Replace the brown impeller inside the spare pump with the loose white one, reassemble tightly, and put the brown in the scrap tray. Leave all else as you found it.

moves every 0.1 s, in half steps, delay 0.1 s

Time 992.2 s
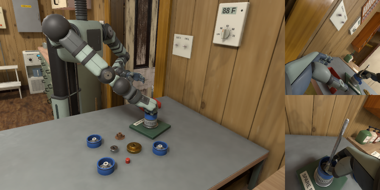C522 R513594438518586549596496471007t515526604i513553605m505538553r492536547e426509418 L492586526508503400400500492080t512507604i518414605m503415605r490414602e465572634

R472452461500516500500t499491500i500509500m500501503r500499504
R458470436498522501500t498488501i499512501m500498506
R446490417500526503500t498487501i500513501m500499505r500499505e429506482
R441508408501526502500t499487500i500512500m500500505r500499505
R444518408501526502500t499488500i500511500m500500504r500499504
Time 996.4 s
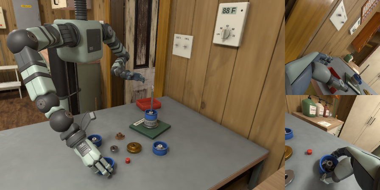C522 R473614372542587526554499416056t513502605i520571605m505571605r492534555e400523412 L492586526508504400400500492080t512507604i518414605m503415605r490414602e465572634

Rt501518499i499489499m500489498
Rr500500498
Rt500516499r500500498
Rr500500498
Rm500493499r500500498
Rr500500498
hold
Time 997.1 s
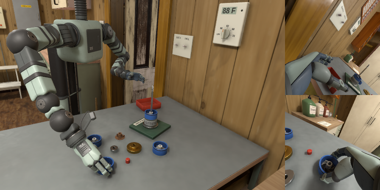C522 R473614372542587526554499416052t513504605i520568605m505568605r492534550e400523412 L492586526508504400400500492080t512507604i518414605m503415605r490414602e465572634

R500496503r500501498
hold
hold
hold
R500478506500496500500r500501499
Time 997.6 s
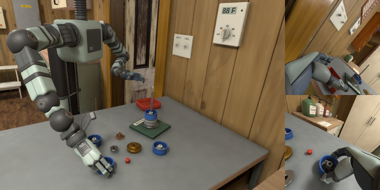C522 R473614372542587526554499416052t512504605i520568605m505568605r492535548e400523412 L492586526508504400400500492080t512507604i518414605m503415605r490414602e465572634

R504456510500494500500
R515434527500486500500e460482503
R527426546500480500500
R538424562500476500500
R545428570500476500500
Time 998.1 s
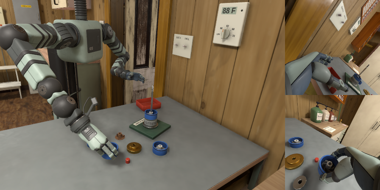C522 R478599381538587532565500424052t512504605i520568605m505568605r492536547e392519413 L492586526508503400400500492080t512507604i518414605m503415605r490414602e465572634

R549432574500474500500
R550434576500474500500
R548434577500474500500
R548434580500474500500
R547436578500474500500
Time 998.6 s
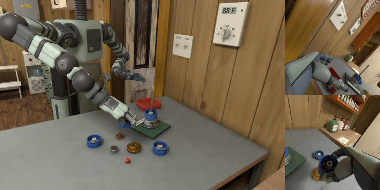C522 R491582401529587540581500441052t512504605i520568605m505568605r492536547e396509413 L492586526508504400400500492080t512507604i518414605m503415605r490414602e465572634

R550436579502474499500
R548436577502476499500
R548436577500476500500
R547438576500476500500
R543442571500476500500
